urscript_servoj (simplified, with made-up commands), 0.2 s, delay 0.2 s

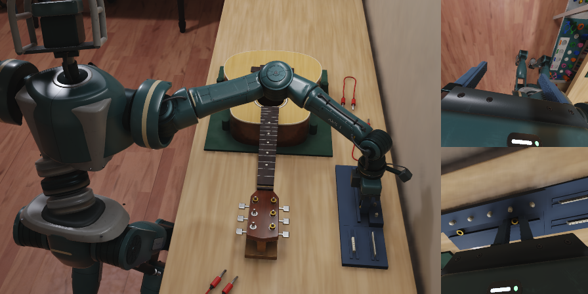R joints 117 58 92 62 -115 -75 -36, 70 -772 28, 0 0 -100, -99 -17 0, 19. L joints -3 133 40 104 -38 105 -142, 308 281 344, 0 0 -100, 0 -100 0, 110. Torso joints 263. Base. Camera -1027 -720 1119, 73 23 -65, 28 -96 -2
right: servoj([2.0354, 1.0079, 1.6128, 1.0822, -2.0078, -1.3089, -0.6259])
right: rq_move(211)
left: servoj([-0.0517, 2.3153, 0.7045, 1.8066, -0.6628, 1.8399, -2.4714])
left: rq_move(0)
set_torso([0.263])
set_base([0.000, 0.000, 0.0000])

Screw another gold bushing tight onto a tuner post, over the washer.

right: servoj([2.0337, 1.0084, 1.6158, 1.0822, -2.0074, -1.3072, -0.6262])
right: rq_move(255)
set_base([0.000, 0.000, 0.0004])
